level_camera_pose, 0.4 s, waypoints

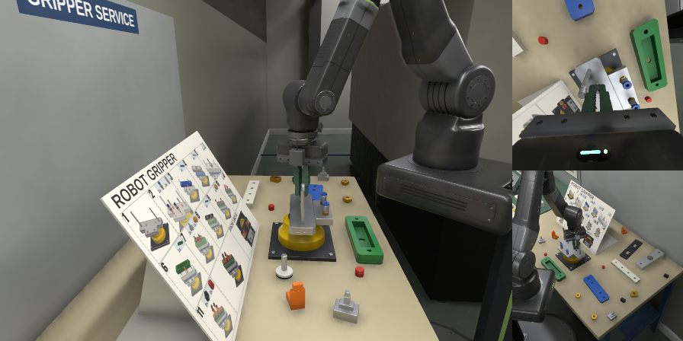R 103 300 729, 0 100 0, 89 0 -46, 7. Base. Camera 1201, -1 32 95, 100 3 0
R526575432500600500589500454007 B500500500

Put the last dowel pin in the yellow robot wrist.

R526578432500600500589500454000
